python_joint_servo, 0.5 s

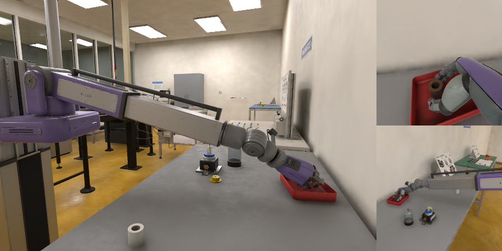R joints 13 76 315 33 -26 17, 981 -127 27, 43 54 -72, 78 -62 0, 46, tips 15 17 122, 24 78 123, 6 78 123, -8 32 78, -18 32 70. Torso joints 711. Base. Camera 642 -842 312, -7 99 -14, 100 7 -1
arm.servo_j([0.228, 1.319, 0.315, 0.584, -0.450, 0.299])
arm.gripper.move(0.046)
arm.move_thumb(0.015, 0.017, 0.122)
arm.move_index(0.024, 0.078, 0.123)
arm.move_middle(0.006, 0.078, 0.123)
arm.move_ring(-0.008, 0.032, 0.078)
arm.move_little(-0.018, 0.032, 0.070)
torso.move(0.711)
base.move(0.000, 0.000, 0.000)

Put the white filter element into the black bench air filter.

arm.servo_j([0.234, 1.365, 0.300, 0.537, -0.489, 0.350])
arm.gripper.move(0.053)
arm.move_thumb(0.015, 0.013, 0.122)
arm.move_index(0.023, 0.082, 0.123)
arm.move_middle(0.006, 0.082, 0.123)
arm.move_ring(-0.008, 0.031, 0.078)
